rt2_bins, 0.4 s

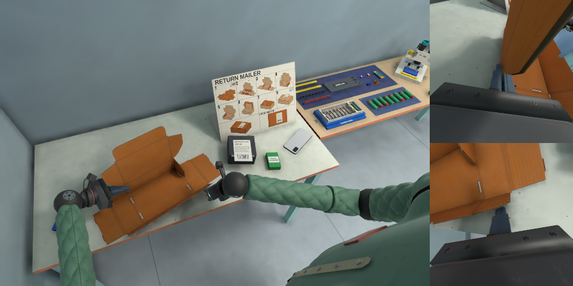R 599 -34 35, 50 14 -86, 4 -99 -14, 0. L 783 242 52, 2 -91 -41, -100 -4 4, 3. Base. Camera 174 268 1007, 50 -37 -78, -55 -83 4

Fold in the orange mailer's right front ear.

0 165 149 145 128 128 128 255 129 128 127 128 128 128 255 128 128 128
